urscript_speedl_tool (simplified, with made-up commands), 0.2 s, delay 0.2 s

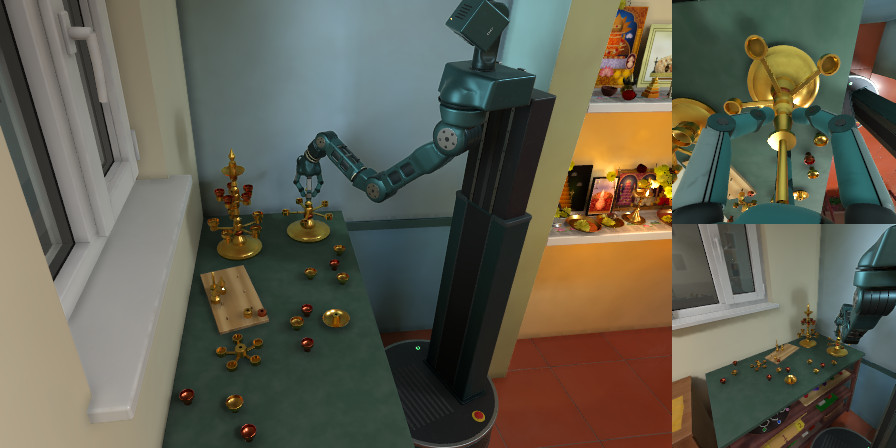R -76 852 1627, 0 100 0, 90 0 -44, 25, tips 0 -22 152, 17 10 152, -18 10 152. Base. Camera 1019, 2 51 86, 100 -3 0

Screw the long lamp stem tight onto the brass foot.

speedl(in_tool([0.000, 0.000, 0.000, 0.00, 0.00, 0.00]), a=5)
rq_move(206)
set_thumb([0.000, 0.000, 0.000])
set_index([0.008, 0.005, 0.000])
set_middle([0.000, 0.000, 0.000])
set_base([0.000, 0.000, 0.00])
